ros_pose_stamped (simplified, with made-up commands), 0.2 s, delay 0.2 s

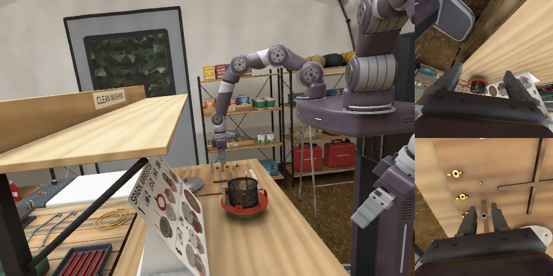R 461 -317 852, 0 0 -100, -2 100 0, 34. L 212 436 968, 24 -43 -87, 86 50 -1, 94. Base. Camera 554 886 1271, -2 -97 -23, -99 5 -10
right_pose: {position: {x: 0.4613, y: -0.3173, z: 0.8519}, orientation: {x: 0.008, y: -1.000, z: 0.002, w: 0.001}}
right_gripper: {position: 0.0341}
left_pose: {position: {x: 0.2124, y: 0.4361, z: 0.9678}, orientation: {x: 0.482, y: 0.839, z: -0.129, w: 0.217}}
left_gripper: {position: 0.0940}
base: {forward: 0.0000, left: 0.0000, turn_left: 0.000}

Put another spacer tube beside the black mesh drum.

right_pose: {position: {x: 0.4612, y: -0.3176, z: 0.8462}, orientation: {x: 0.008, y: -1.000, z: 0.003, w: -0.001}}
left_pose: {position: {x: 0.2122, y: 0.4362, z: 0.9678}, orientation: {x: 0.482, y: 0.839, z: -0.129, w: 0.217}}
base: {forward: 0.0001, left: -0.0001, turn_left: 0.000}
